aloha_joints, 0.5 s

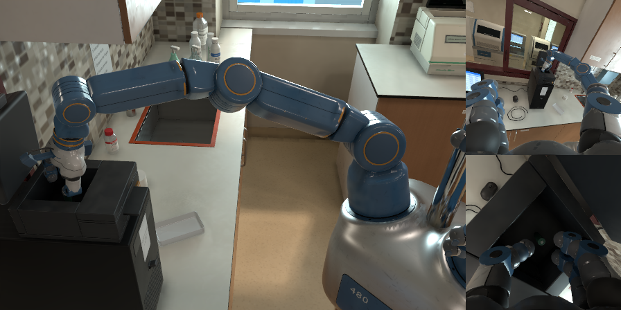R joints 38 49 32 40 -55 72 76, 587 -563 477, 20 -28 -94, -7 -96 27, 24, tips 0 -24 115, 15 23 118, -15 23 118. L joints -75 -54 -41 138 -9 22 75, 309 96 735, 49 -87 -7, -81 -48 34, 115, tips 0 72 116, 15 -71 117, -15 -71 117. Torso joints 544. Camera 764 192 1064, -53 -60 -60, -75 66 0
[-1.317, -0.945, -0.708, 2.407, -0.161, 0.382, 1.315, 1.00, 0.000, 0.072, 0.116, 0.015, -0.071, 0.117, -0.015, -0.071, 0.117, 0.656, 0.864, 0.556, 0.698, -0.956, 1.262, 1.332, 0.21, 0.000, -0.024, 0.115, 0.015, 0.023, 0.118, -0.015, 0.023, 0.118, 0.544]

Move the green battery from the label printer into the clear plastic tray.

[-1.317, -0.946, -0.708, 2.407, -0.161, 0.382, 1.315, 1.00, 0.000, 0.072, 0.116, 0.015, -0.071, 0.117, -0.015, -0.071, 0.117, 0.667, 0.937, 0.550, 0.638, -0.930, 1.262, 1.294, 0.21, 0.000, -0.023, 0.115, 0.015, 0.022, 0.117, -0.015, 0.022, 0.117, 0.544]
